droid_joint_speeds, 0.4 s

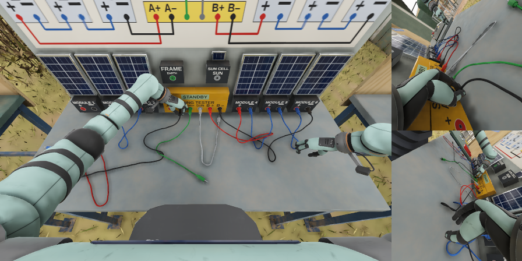R joints 26 95 -62 104 143 -32 -79, 345 -412 90, 13 -6 -99, 42 91 0, 26, tips 12 20 104, 18 58 105, 3 58 105. L joints 51 20 -35 55 96 -77 -53, 558 73 74, 20 -1 -98, 2 100 0, 0, tips 20 -39 101, 19 -46 105, -1 -52 106. Torso joints 390. Base. Head 0 54. Camera 67 -4 631, 58 0 -82, 0 -100 0

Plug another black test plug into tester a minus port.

[-0.04, 0.02, 0.02, 0.01, 0.05, 0.01, -0.07, 0.68, 0.000, 0.000, 0.000, 0.000, 0.000, 0.000, 0.000, 0.000, 0.000, -0.11, 0.06, -0.05, 0.31, -0.07, 0.01, 0.20, 1.00, 0.000, 0.000, 0.000, 0.000, 0.000, 0.000, 0.000, 0.000, 0.000, 0.000, 0.002, 0.001, 0.001, 0.00, 0.00]
